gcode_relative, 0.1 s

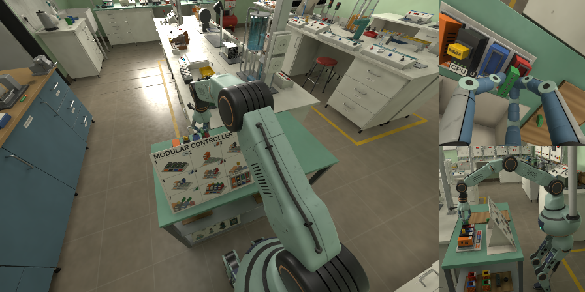R 645 58 131, 7 1 -100, -3 -100 -2, 8, tips 0 -18 145, 5 7 142, -4 7 143. Base. Camera 44 184 728, 60 -22 -77, -35 -94 0

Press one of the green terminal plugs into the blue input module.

G91 G1 X0.3 Y9.4 Z-2.2 A0.0 B0.0 C-0.2 S34.5
